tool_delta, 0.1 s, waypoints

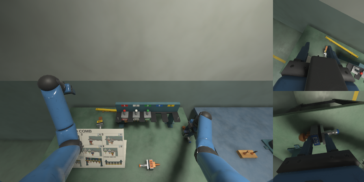R 425 849 425, -23 97 -2, 7 0 -100, 42. L -442 475 499, -23 80 55, 95 6 32, 61. Base. Head 0 42. Camera 905, 0 67 74, 100 0 0

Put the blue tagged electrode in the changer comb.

R495501484501500500490 L496502507502498495500 B500500500 E503500
